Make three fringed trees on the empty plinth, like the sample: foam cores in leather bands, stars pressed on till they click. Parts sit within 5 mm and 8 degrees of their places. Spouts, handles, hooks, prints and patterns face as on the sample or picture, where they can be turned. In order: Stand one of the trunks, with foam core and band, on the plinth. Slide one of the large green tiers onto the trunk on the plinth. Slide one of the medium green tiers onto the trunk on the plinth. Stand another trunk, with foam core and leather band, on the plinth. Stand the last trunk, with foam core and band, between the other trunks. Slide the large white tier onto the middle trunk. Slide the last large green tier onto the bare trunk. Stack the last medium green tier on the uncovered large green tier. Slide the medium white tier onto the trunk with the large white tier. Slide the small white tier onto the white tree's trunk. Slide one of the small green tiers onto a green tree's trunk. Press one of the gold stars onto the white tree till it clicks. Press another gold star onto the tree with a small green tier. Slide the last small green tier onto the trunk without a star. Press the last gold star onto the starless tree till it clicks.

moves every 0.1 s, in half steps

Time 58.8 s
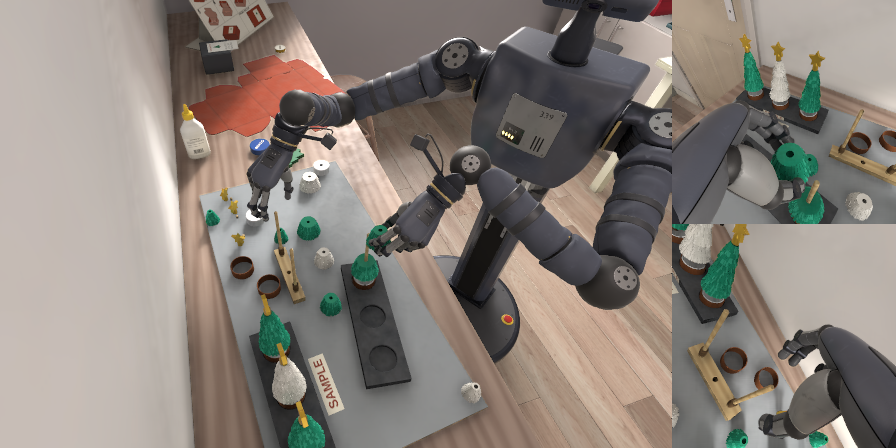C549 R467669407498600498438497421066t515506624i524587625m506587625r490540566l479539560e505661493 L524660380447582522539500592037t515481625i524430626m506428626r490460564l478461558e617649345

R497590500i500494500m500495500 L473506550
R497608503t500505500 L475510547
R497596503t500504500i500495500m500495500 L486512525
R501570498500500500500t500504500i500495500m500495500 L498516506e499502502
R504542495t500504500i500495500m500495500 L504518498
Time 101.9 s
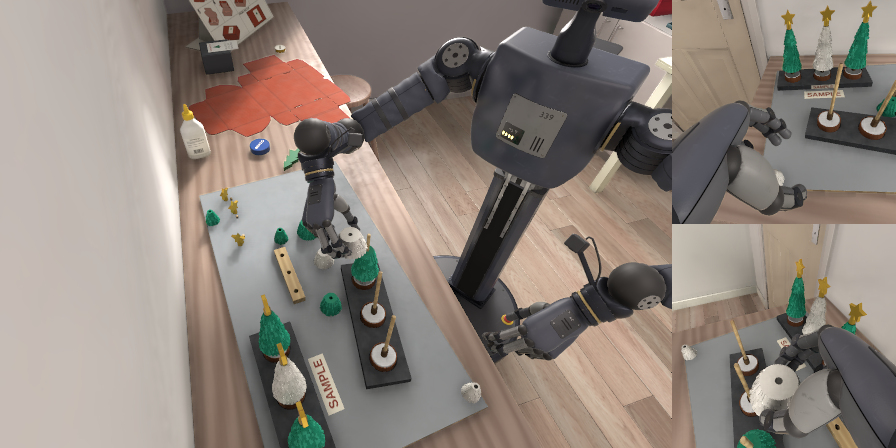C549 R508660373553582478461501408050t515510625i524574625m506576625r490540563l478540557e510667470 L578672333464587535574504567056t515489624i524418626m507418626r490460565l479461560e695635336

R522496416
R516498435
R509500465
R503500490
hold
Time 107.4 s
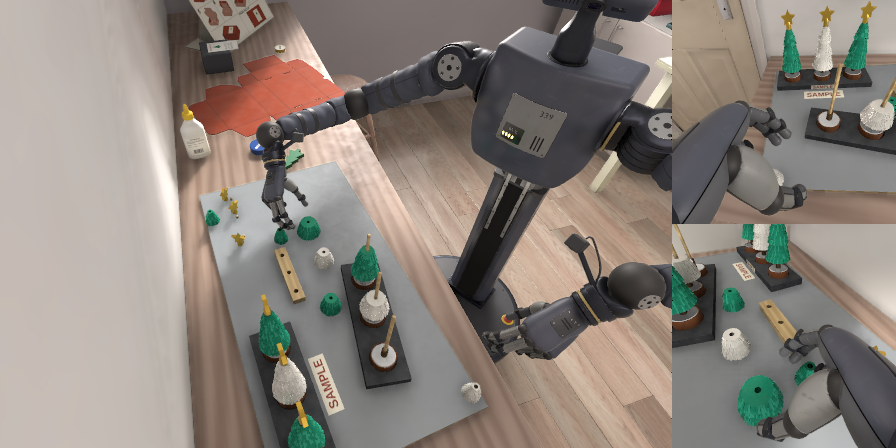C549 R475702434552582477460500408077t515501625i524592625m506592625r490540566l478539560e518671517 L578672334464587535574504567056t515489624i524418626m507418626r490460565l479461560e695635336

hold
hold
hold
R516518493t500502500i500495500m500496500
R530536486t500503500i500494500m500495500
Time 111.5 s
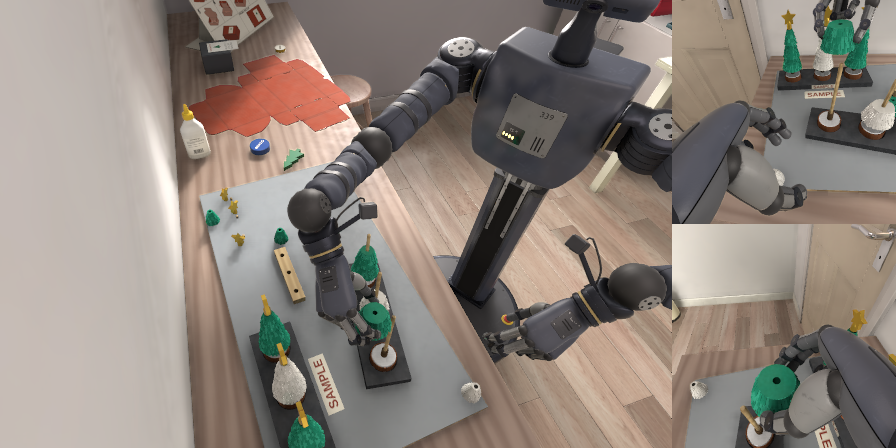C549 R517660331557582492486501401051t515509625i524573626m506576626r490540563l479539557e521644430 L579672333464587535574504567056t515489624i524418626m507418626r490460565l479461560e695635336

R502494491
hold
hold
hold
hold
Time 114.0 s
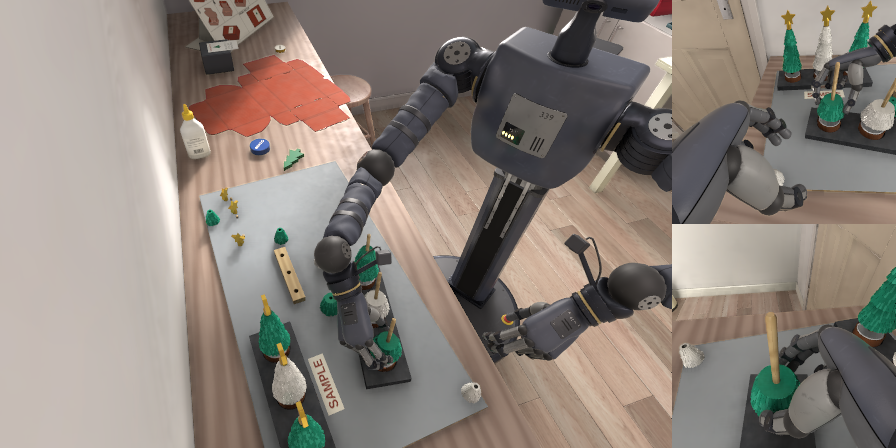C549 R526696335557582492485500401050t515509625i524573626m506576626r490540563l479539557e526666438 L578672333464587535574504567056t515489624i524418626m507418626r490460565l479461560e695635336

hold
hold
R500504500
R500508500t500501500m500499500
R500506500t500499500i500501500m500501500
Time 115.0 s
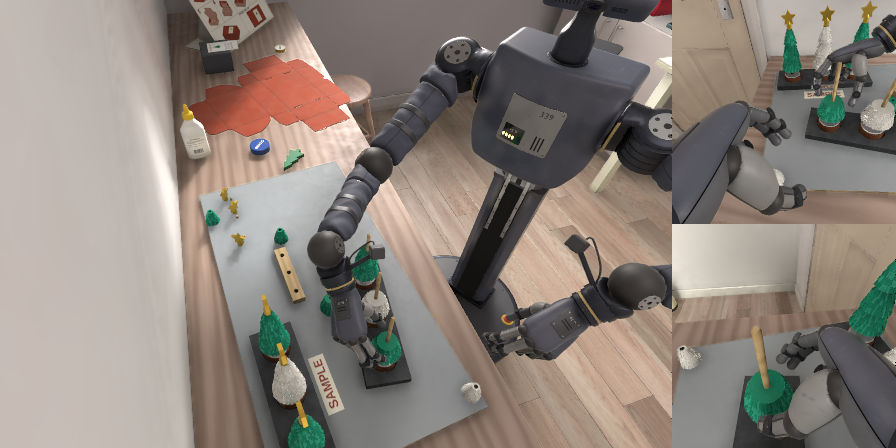C549 R522691336557582492486500401066t515503625i524584626m506585626r490540564l478539558e525664438 L579672333464587535574504567056t515489624i524418626m507418626r490460565l479461560e695635336

R444462531t500502500l500500502
R437488552r500500502
R437516567
R439530574
R443536575
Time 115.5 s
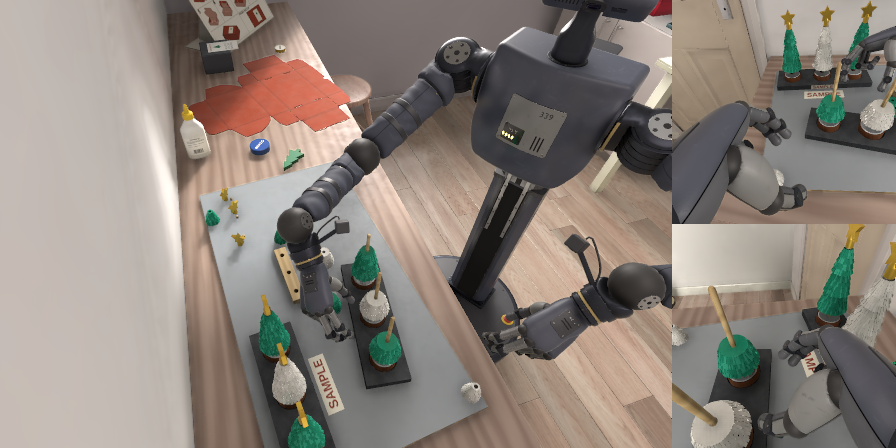C549 R506692352557582492485500401067t515506625i524588626m506588626r490540566l478539559e518664447 L578672334464587535574504567056t515489624i524418626m507418626r490460565l479461560e695635336

R445536574
R445538574
R446538572
R452532562
R462522547e487500531
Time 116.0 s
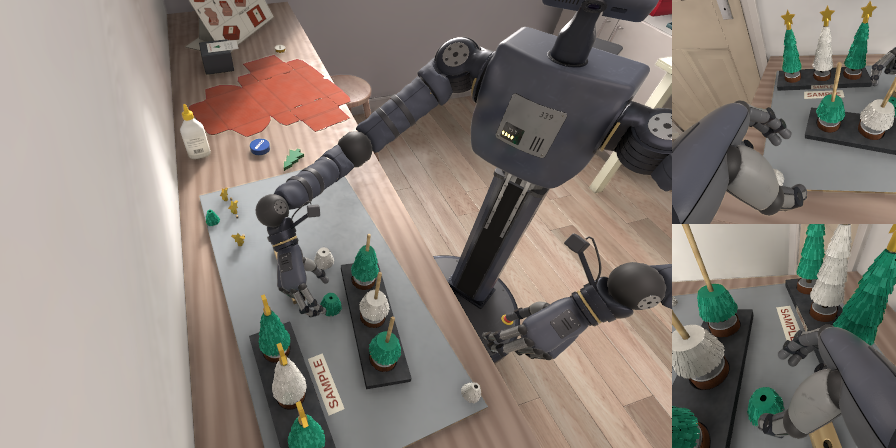C549 R492701370557582492485500401067t515506625i524588626m506588626r490540566l478539559e514669460 L578672334464587535574504567056t515489624i524418626m507418626r490460565l479461560e695635336

R481512526
hold
R500500500
hold
R503502500t500503500i500497500m500496500
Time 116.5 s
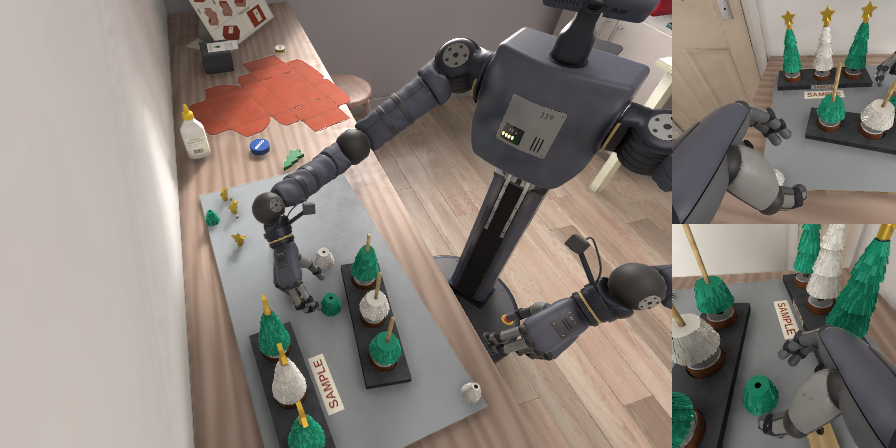C549 R490702372557582492486500401067t515506625i524588626m506588626r490540566l478539559e513668462 L579672333464587535574504567056t515489624i524418626m507418626r490460565l479461560e695635336

R517518499i500496500m500495500
R532534496t500503500m500495500
R534542495t500503500i500496500m500495500
R528536495t499503500i500496500m500495500
R517526496t499503500i500495500m500495500
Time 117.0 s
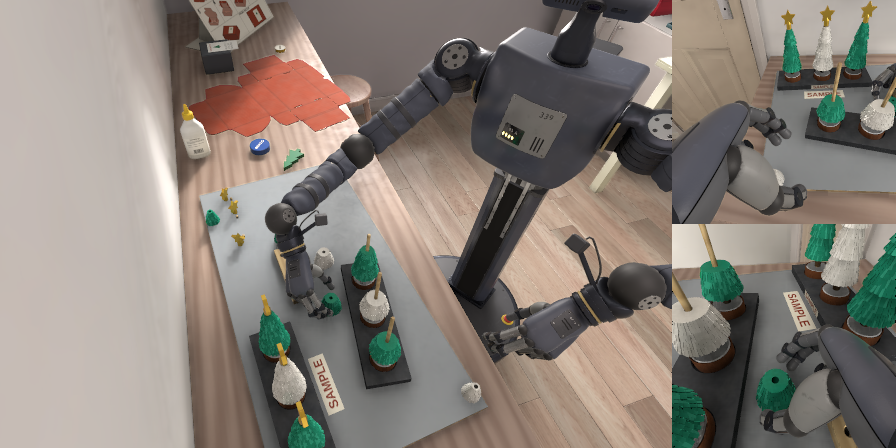C549 R497711371557582492486501401055t515510625i524581626m506579626r490540566l478539559e516673464 L579672333464587535574504567056t515489624i524418626m507418626r490460565l479461560e695635336

R508516499t500503500i500495500m500494500
R502508501t500504500i500495500m500494500
Ri500495500m500494500
Rt500504500i500494500m500494500
Rt500505500i500494500m500494500
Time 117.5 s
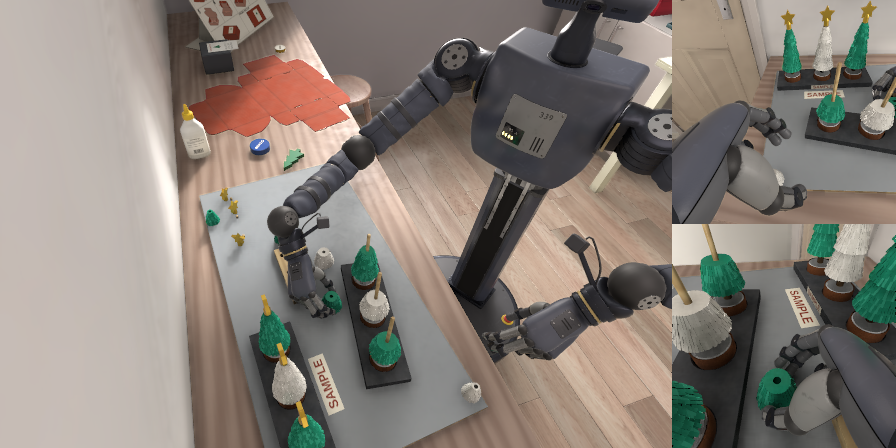C549 R498712371557582492486500401042t515515625i524573626m506571626r490540566l478539559e517674464 L578672333464587535574504567056t515489624i524418626m507418626r490460565l479461560e695635336

Ri500494500m500494500
Rt500500499i500494500m500500499
Ri500494500m500500499
Ri500494500
Rt500503500i499498500m500498500
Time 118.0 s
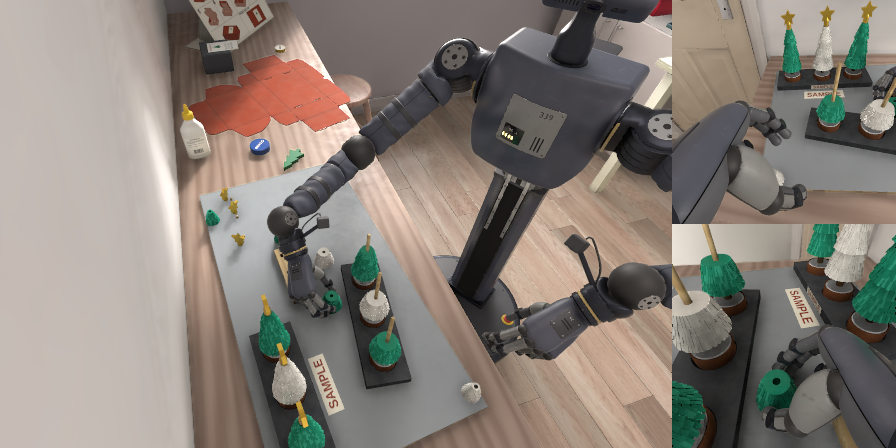C549 R498712371557582492486500401039t515514624i524566626m506570625r490540566l478539559e517674464 L578672333464587535574504567056t515489624i524418626m507418626r490460565l479461560e695635336

Rt500505500i499499499r500500499l501500499
R500496500r500500498
R501474498l501500498
R505448491500502500500m500499499
R515430473500506500500l500500499
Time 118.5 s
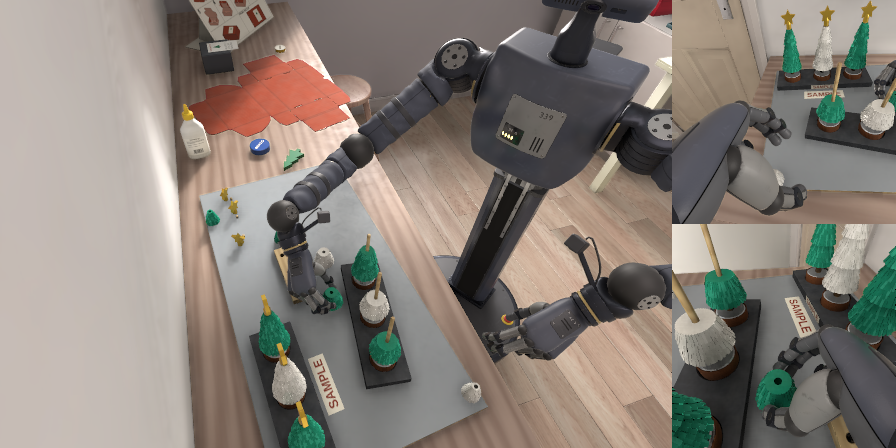C549 R498705370557582491484500401038t515515624i524567625m506569625r490540564l479539558e516673464 L578672334464587535574504567056t515489624i524418626m507418626r490460565l479461560e695635336

R525422456500508500500
R531418445500510500500
R531418442500512500500
R530418444500514500500
R530416447498514499500
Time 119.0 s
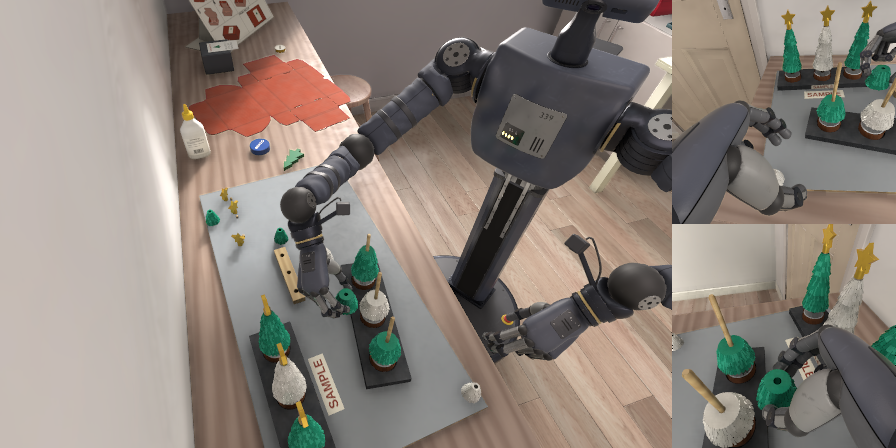C549 R506683355555582485474500403037t515516624i524567625m506569625r490540564l479539557e515668457 L578672333464587535574504567056t515489624i524418626m507418626r490460565l479461560e695635336

R529416448500512500500
R531418445500512500500
R534424439500512500500
R536432436500512500500
R532448441500510500500
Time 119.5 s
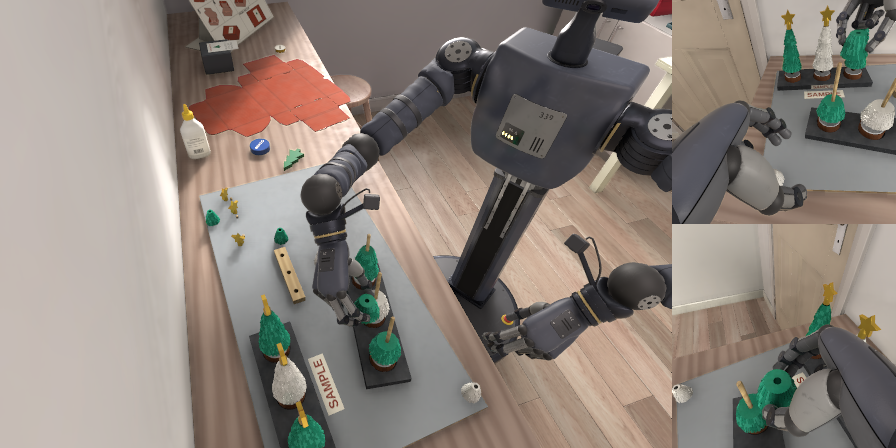C549 R515663339554582480463501407037t515516624i524567625m506569625r490540564l479539557e516658443 L578672333464587535574504567056t515489624i524418626m507418626r490460565l479461560e695635336

R525464453498508499500
R515482473499506502500
hold
R499500502
hold
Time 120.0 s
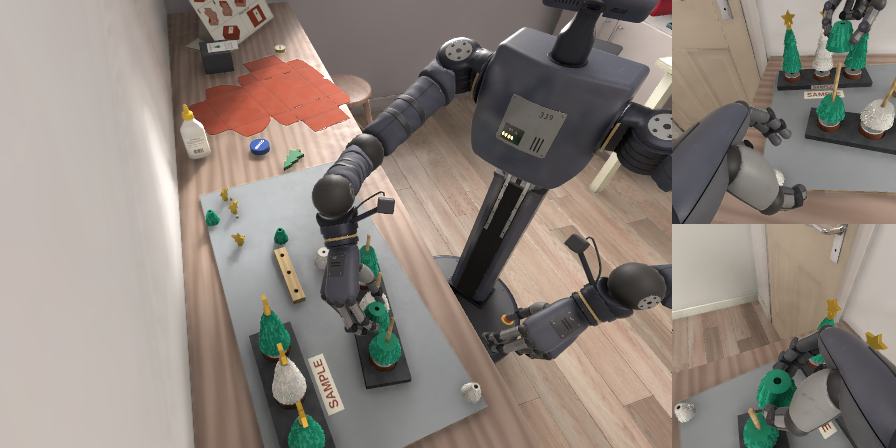C549 R517660334552582477460500408037t515516624i524567625m506569625r490540564l479539557e518654438 L578672334464587535574504567056t515489624i524418626m507418626r490460565l479461560e695635336

hold
hold
R530504508e498512511
R555508516
R548510515
R525512508
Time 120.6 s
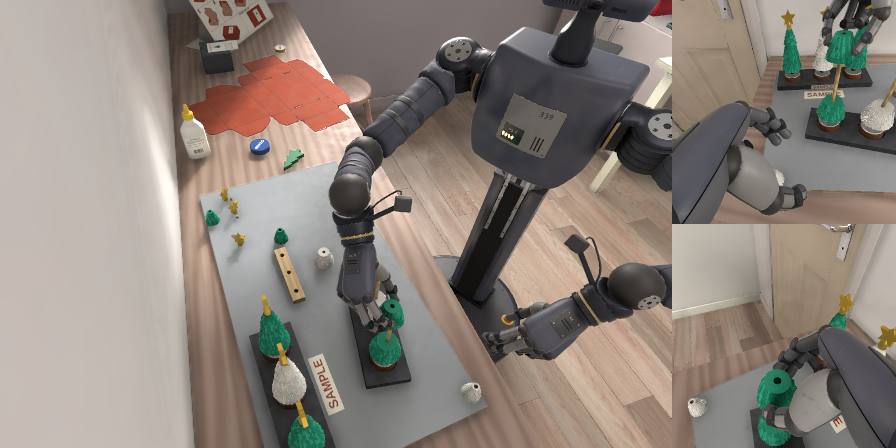C549 R525661336552582477460500408037t515516624i524567625m506569625r490540564l479539557e519658441 L579672334464587535574504567056t515489624i524418626m507418626r490460565l479461560e695635336

R509516502
R502520501
R499514502
hold
hold
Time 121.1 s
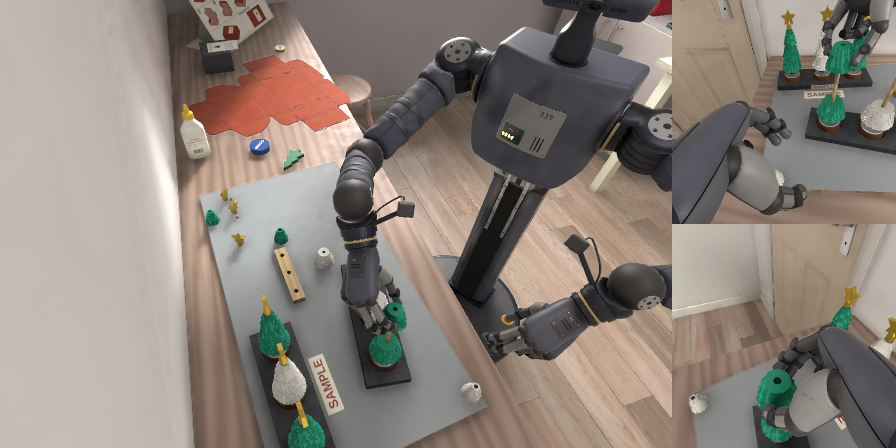C549 R526665336552582477460500408037t515516624i524567625m506569625r490540564l479539557e519661442 L578672333464587535574504567056t515489624i524418626m507418626r490460565l479461560e695635336

hold
R500528497
R500556497
R498574499
R498574499
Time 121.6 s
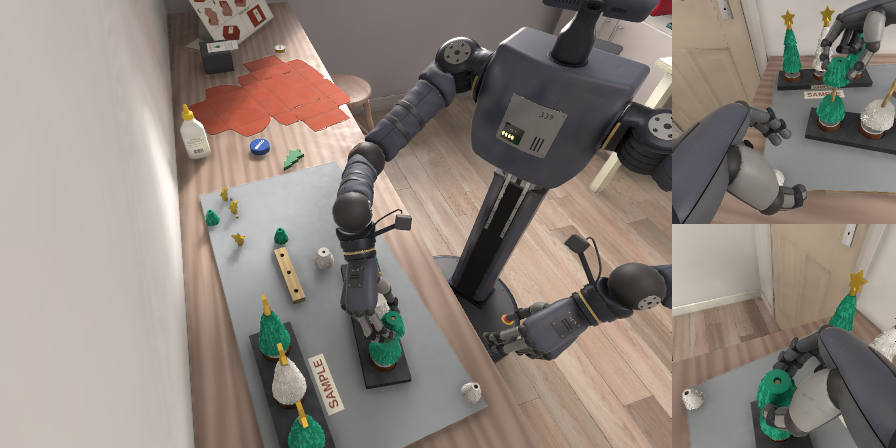C549 R526675336552582477460500408037t515516624i524567625m506569625r490540564l479539557e521665444 L578672333464587535574504567056t515489624i524418626m507418626r490460565l479461560e695635336

R500568497
R501552498
R500528500
R500510500
hold
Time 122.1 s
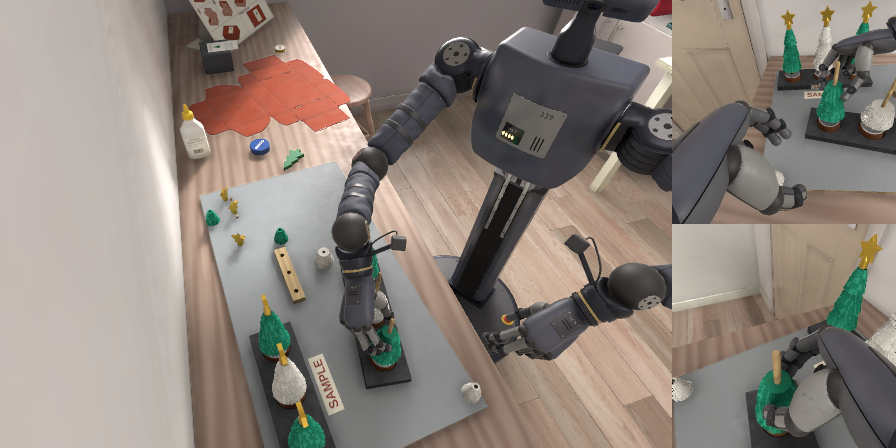C549 R526686336552582477460500408037t515516624i524567625m506569625r490540564l479539557e523670445 L578672333464587535574504567056t515489624i524418626m507418626r490460565l479461560e695635336

hold
R500504500t501502500i500499500r500500499 L503528484502490501500t500499501m500501500
R500506500t500501500r500500499 L506558468503478503500t500497501i500501500l500500499
Rt500499500i500501500m500501500r500500501 L508578460506470502500t500499501i500501500l500501500
R500500500t500498500i500502500m500503500r500500501 L509582455507468504500t500499500l500500501
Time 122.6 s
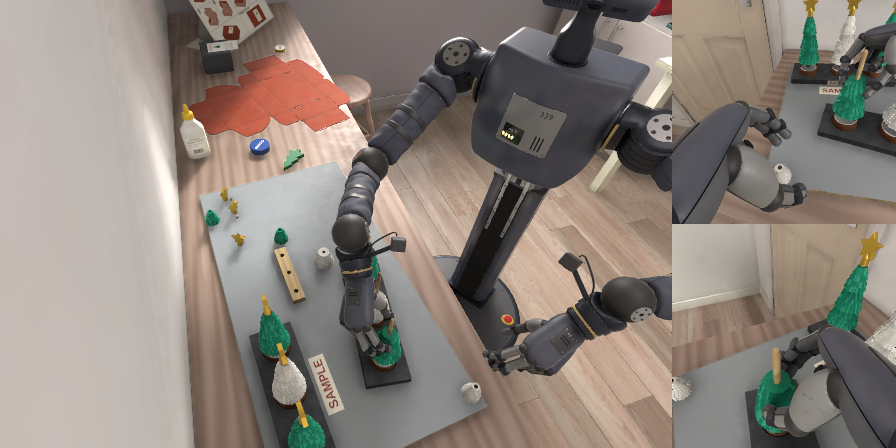C549 R526687336552582477460500408038t515516624i524567626m506569625r490540564l479539557e524670445 L579682328458585532564503577053t515487625i524418626m507419626r490460565l479461559e696638337

R495492503t500496500i500504500m500504500 L508584454506466505500i500501500l500500501
R485478508t500495500i500505500m500505500 L508580457506466505500
R470458516t500489500i500517500m500514500r500500501l500500501 L506568463505472504500
R455446530t500492500i500516500m500513500 L505554470503478503500
R446466557t500497500m500510500r500500501l500500502 L502530486502488501500
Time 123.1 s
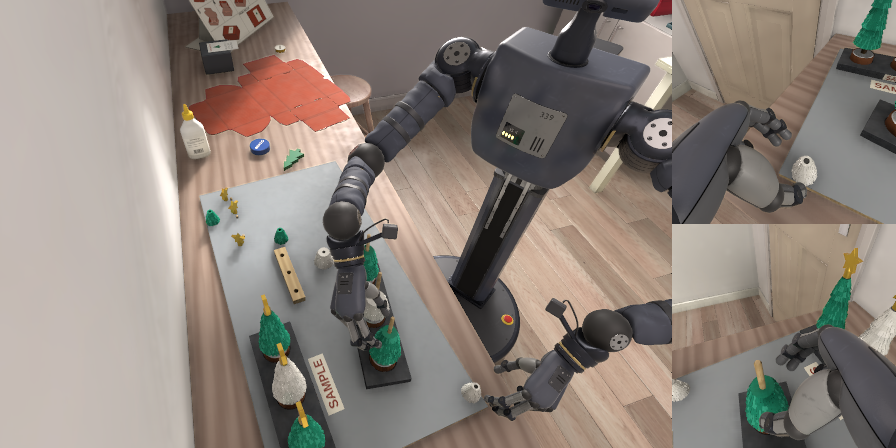C549 R520679339552582477460500408062t515506624i524582626m506583625r490540565l479539558e520667447 L581701317448582524541500591053t515487625i524419626m507419626r490460566l479461560e695647339

R444496584
R448522598r500500501
R452534599
R455540598e483522593 L500498500
R456540597
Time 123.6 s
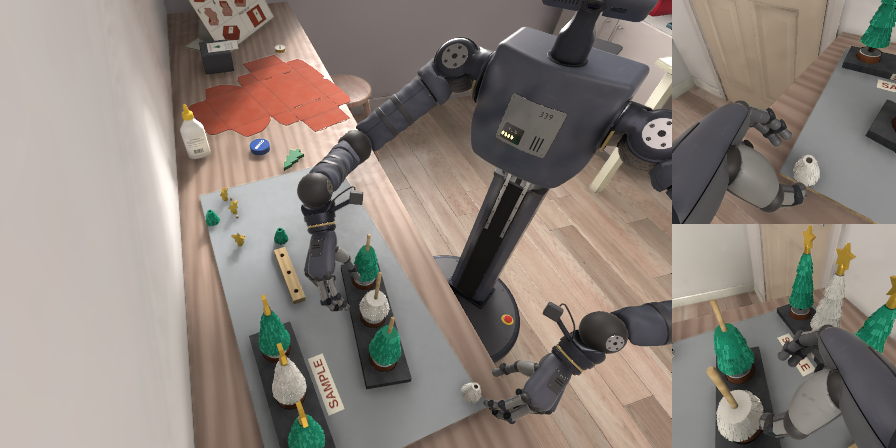C549 R507684363552582477460500408065t515507624i524586626m506586625r490540566l478539559e514672469 L581702316447582523540500592053t515487625i524419626m507419626r490460566l479461560e694648339

R456540597 L501500498
R453540597
R453540597
R456538597
R456540597
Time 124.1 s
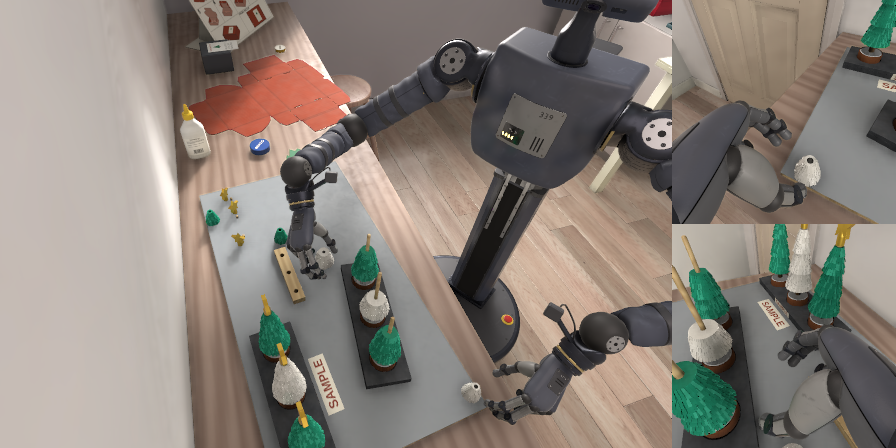C549 R495695390552582477460500408065t515507624i524586626m506586625r490540566l478539559e514675492 L581702316447582523540500592053t515487625i524419626m507419626r490460566l479461560e695648339

R456538594
R462534581
R471526562
R484514534
hold
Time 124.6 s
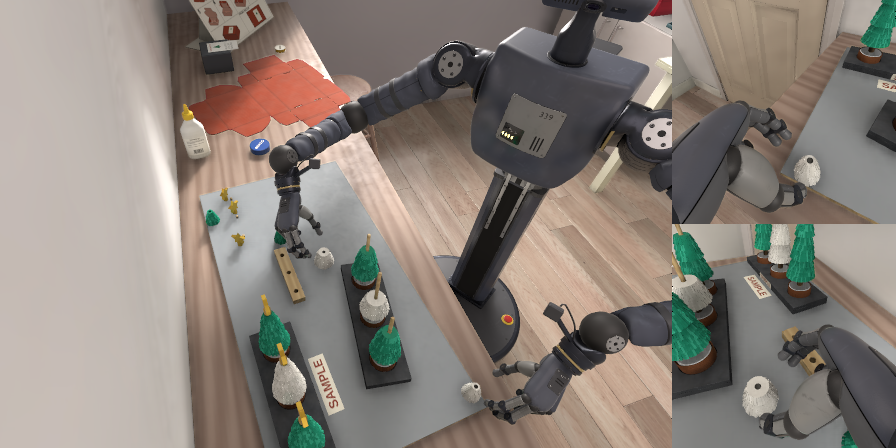C549 R486702408552582477460500408065t515507624i524586626m506586625r490540566l478539559e516674506 L581702316447582523540500592053t515487625i524419626m507419626r490460566l479461560e695648339

hold
R501500498
R504504498t500504500i500496500m500496500 L496502502t500496500i500504500m500505500
R516518493t500505500m500495500 L484516507i500505500m500506500
R530534486t500505500i500495500m500495500 L471534512t500495500i500505500m500506500
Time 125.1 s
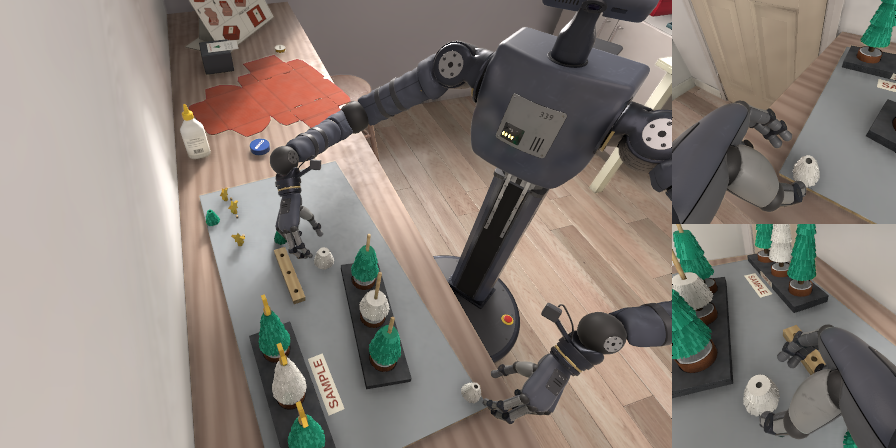C549 R488704408552582477460500408059t515509624i524583626m506584625r490540566l478539559e516675505 L579704317447582523540500592047t515484625i524422626m507423626r490460566l479461560e693649339

R533542486t500505500i500495500m500495500 L467542514t500496500i500506500m500506500
R526538488t500504500i500495500m500495500 L475538510t500496500i500506500m500506500
R516526493t500504500i500495500m500495500 L486526507t500495500i500506500m500506500
R507516498t500504500i500495500m500495500 L495516503500498500500t500495500i500506500m500506500
Rt500504500i500495500m500495500 Lt500495500i500506500m500506500
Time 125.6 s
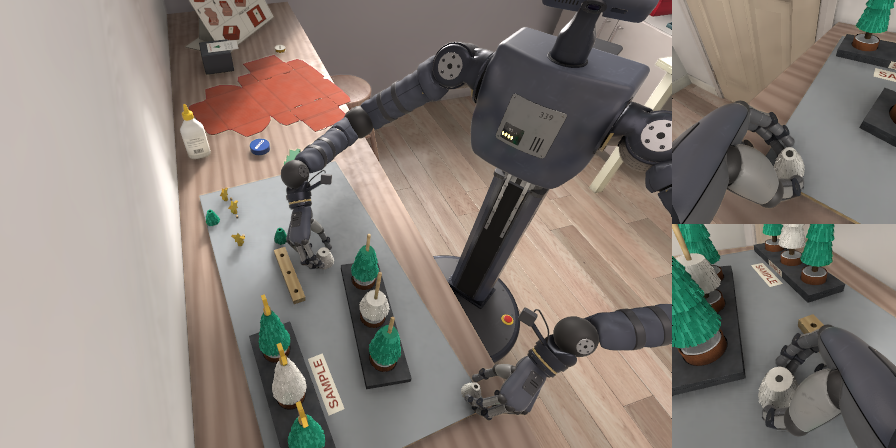C549 R493712405552582477460500408046t515515624i524576626m506576625r490540566l478539559e519679505 L574712319447582523540500592032t515478625i524431626m506432626r490460566l479461560e688656339

Rt500504500i500494500m500495500 Lt500495500i500506500m500506500
R500500500t500504500i500494500m500495500 Lt500494500i500506500m500506500
Rt500499500i500494500m500500499 L500500500t500499499i500506499m500501499
Rt500499500i500494500m500501500 Li500506500
Rt500503500i500499500m500499500 Lt500494499i500502500m500504499l500500499
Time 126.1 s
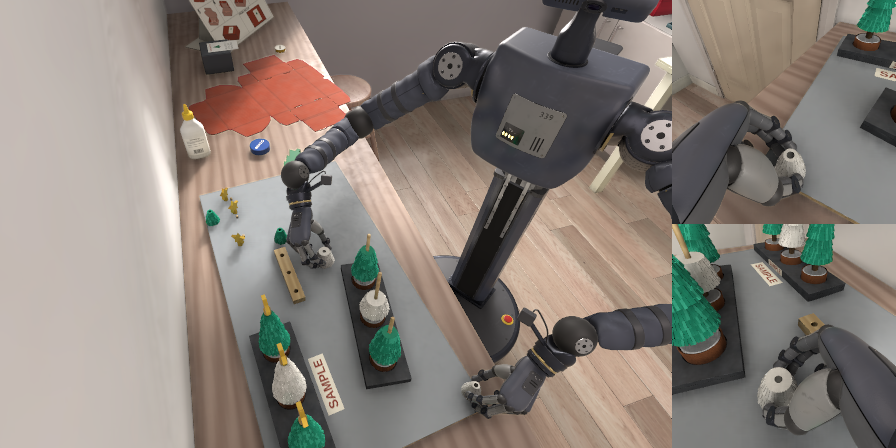C549 R493712405552582477460500408040t515516625i524568626m506573625r490540566l478539559e519679505 L574712319447582522539500592025t515477625i524439626m507435626r490460566l479461560e687656339

Rm500498500r500500499l500500499 Lm500505499r500500499
Rr500501498 Li499500499l500500498
R500496500l501500498 Lr500500498
R503472497 Lm499503499
R503444490r500500499
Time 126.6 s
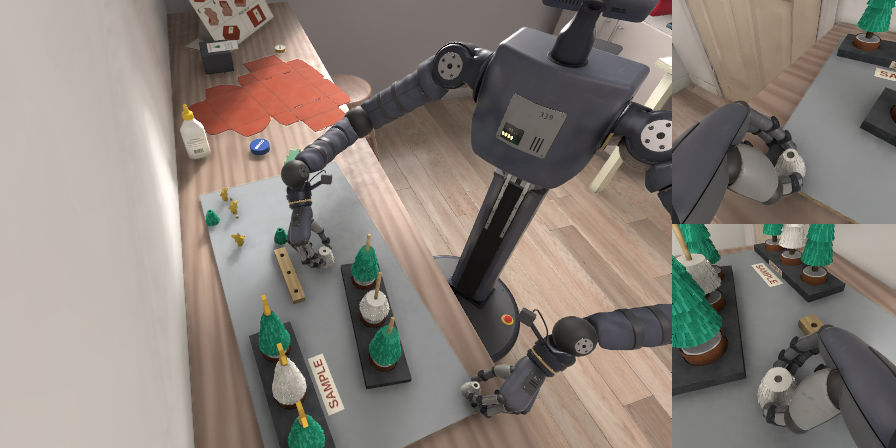C549 R494709405552582477460500408038t515518625i524569626m506572625r490541564l479539558e518677505 L574712319447582522539500592023t515475625i524438626m506436626r491460564l479461558e687656339

R511422472
R522412453
R529410438
R530416431
R533424425
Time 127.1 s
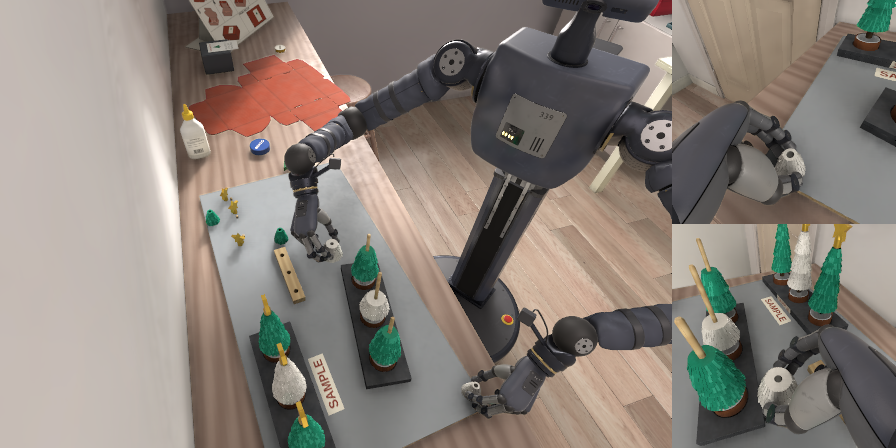C549 R499688392552582477460500408038t515518625i524569626m506572625r490541564l479539557e513674495 L574712319447582522539500592023t515475625i524438625m506436626r491460564l479461558e687656339

R537430421
R538434416
R538436416498500499500
R536434418
R535432422
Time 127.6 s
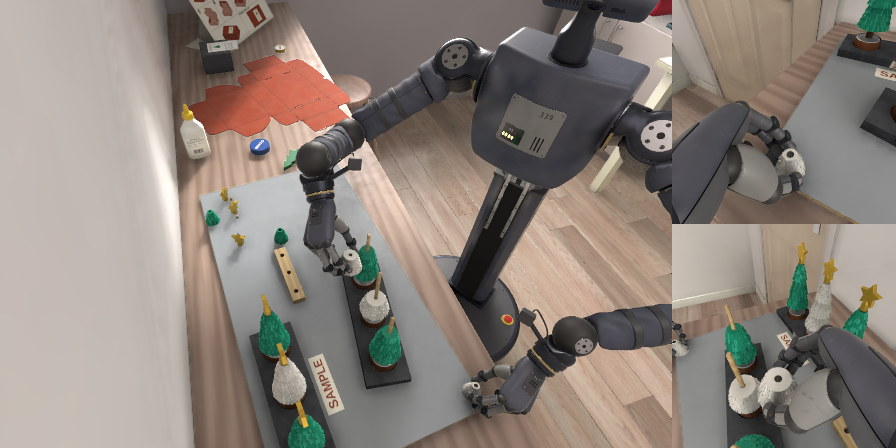C549 R509670370553582477461500408038t515518625i524569626m506572625r490541564l479539557e510668473 L574712319447582522539500592022t515475625i524438625m506436626r491460564l479461558e687656339

R529438435500500500500
R523452451
R512474474
hold
hold
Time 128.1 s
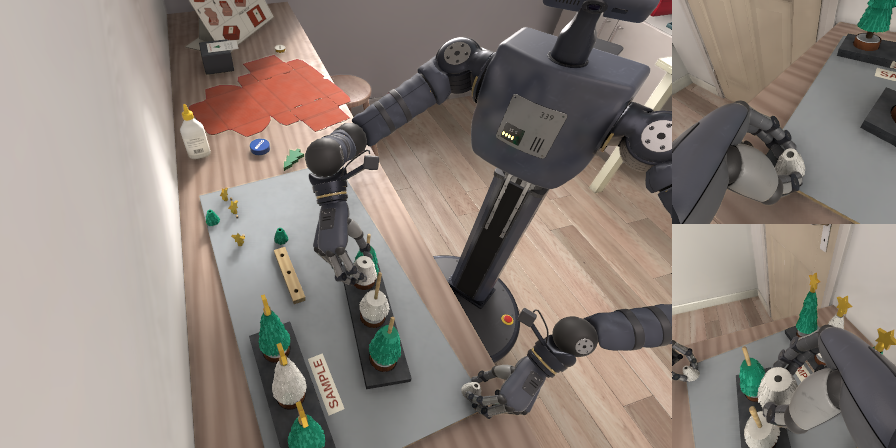C549 R514660359553582478461500408038t515518625i524569626m506572625r490541564l479539557e510662461 L574712319447582522539500592022t515474625i524438625m506436626r491460564l479461558e687656339

Rt500504499i500497499m500498500
hold
hold
R530504508
R555508516
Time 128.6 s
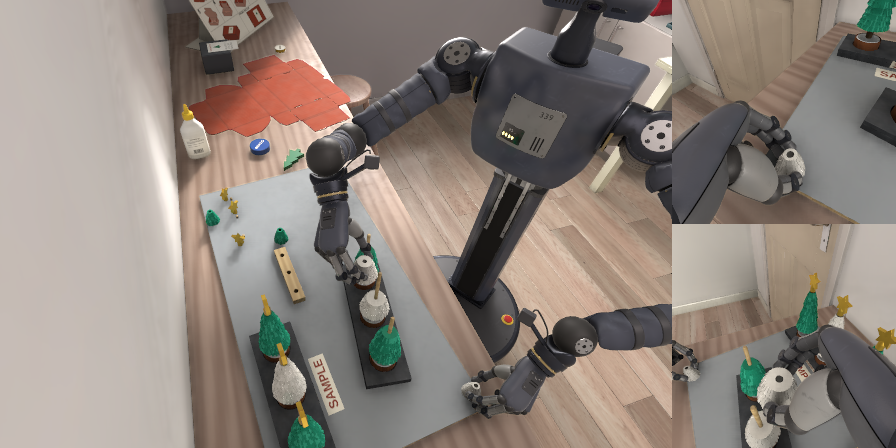C549 R516660360553582477460500408036t515519624i524568625m506572625r490541564l479539557e510663461 L574712319447582522539500592022t515474625i524438625m506436626r491460564l479461558e687656339

R548510515
R525510508
R507516501
R500522500
hold
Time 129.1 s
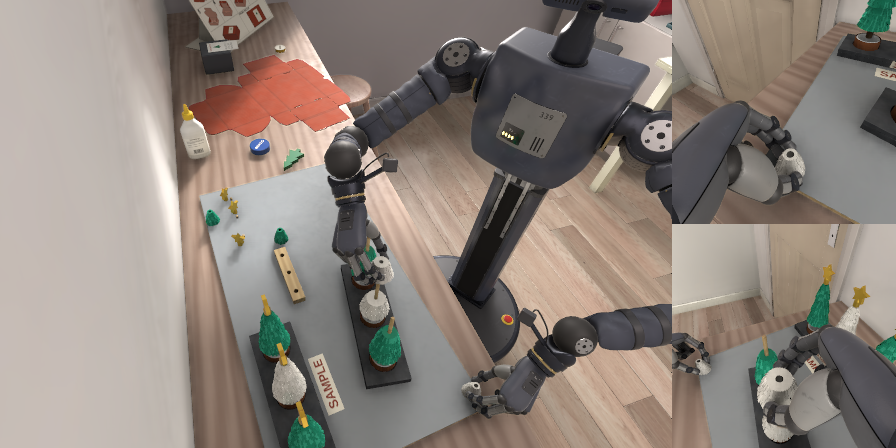C549 R522664362553582477460500408036t515519624i524568625m506571625r490541564l479539557e512667464 L574712319447582522539500592022t515474625i524438625m506436626r491460564l479461558e687656339

R500504500
hold
hold
hold
R500528500
